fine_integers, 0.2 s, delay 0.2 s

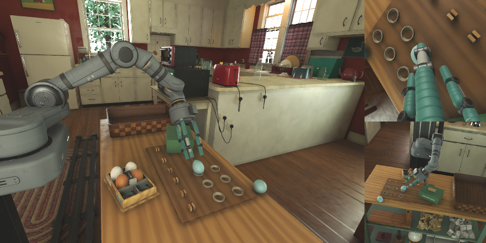R 582 -48 72, 3 -63 -78, -100 5 -8, 53. Base. Camera 277 -580 434, 40 85 -35, 91 -42 4
58206,-4774,7154,17693,-19199,7061,5340,0,0,0

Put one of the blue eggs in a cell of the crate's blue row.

58253,-4694,7178,17500,-18773,7639,5339,-3,-2,-1
